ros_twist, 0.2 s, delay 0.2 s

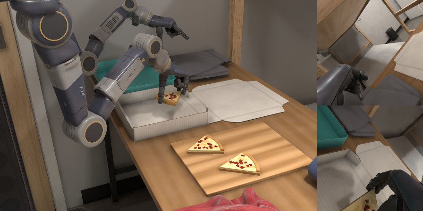R 460 -24 87, 1 0 -100, 91 41 1, 85, tips 15 -12 123, 25 87 126, 5 90 125, -10 41 60, -21 40 54. L 600 301 159, 38 -8 -92, -84 39 -38, 72, tips 15 12 123, 16 -106 124, 6 -44 75, -10 -40 66, -21 -39 59. Base. Camera 48 -1061 621, 29 84 -46, 94 -35 -5

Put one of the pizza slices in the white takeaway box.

right_twist: {linear: {x: -0.007, y: 0.012, z: -0.117}, angular: {x: 0.00, y: 0.00, z: 0.00}}
right_gripper: {position: 0.070}
right_thumb: {thumb_x: 0.000, thumb_y: 0.000, thumb_z: 0.000}
right_index: {index_x: 0.000, index_y: 0.000, index_z: 0.000}
right_middle: {middle_x: 0.000, middle_y: 0.000, middle_z: 0.000}
right_ring: {ring_x: 0.000, ring_y: 0.000, ring_z: 0.000}
right_little: {little_x: 0.000, little_y: 0.000, little_z: 0.000}
left_twist: {linear: {x: 0.000, y: 0.000, z: 0.000}, angular: {x: 0.00, y: 0.00, z: 0.00}}
left_gripper: {position: 0.072}
left_thumb: {thumb_x: 0.000, thumb_y: 0.000, thumb_z: 0.000}
left_index: {index_x: 0.000, index_y: 0.000, index_z: 0.000}
left_middle: {middle_x: 0.000, middle_y: 0.000, middle_z: 0.000}
left_ring: {ring_x: 0.000, ring_y: 0.000, ring_z: 0.000}
left_little: {little_x: 0.000, little_y: 0.000, little_z: 0.000}
cmd_vel: {linear: {x: 0.000, y: 0.000}, angular: {z: 0.00}}
